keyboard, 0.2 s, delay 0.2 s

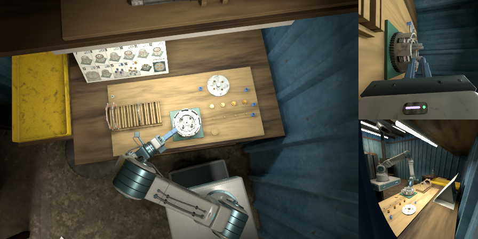R -20 1033 146, 78 14 61, 11 -99 8, 13. Base. Camera 1128, 0 98 19, 100 0 0

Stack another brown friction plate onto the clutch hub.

> a22 r6 w2 k1 e1 j8
